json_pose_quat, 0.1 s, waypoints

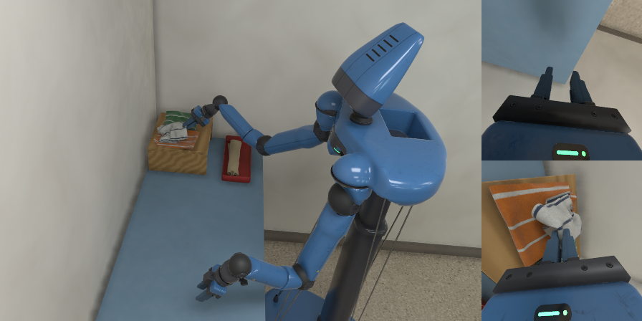R 700 -586 1065, 74 0 -67, 67 0 74, 10. L 525 353 985, 53 -12 -84, 0 99 -14, 35. Base. Camera 472 1289 2245, -3 -81 -59, -100 -3 9
{"right": {"position": [0.700, -0.586, 1.065], "rotation": [0.287, 0.645, 0.648, 0.287], "gripper": 0.010}, "left": {"position": [0.525, 0.353, 0.985], "rotation": [0.277, -0.018, 0.959, -0.066], "gripper": 0.035}, "base": [0.000, 0.000, 0.000]}

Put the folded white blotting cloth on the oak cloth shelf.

{"right": {"position": [0.680, -0.587, 1.060], "gripper": 0.007}, "left": {"position": [0.525, 0.353, 0.984], "rotation": [0.273, -0.020, 0.959, -0.068]}}
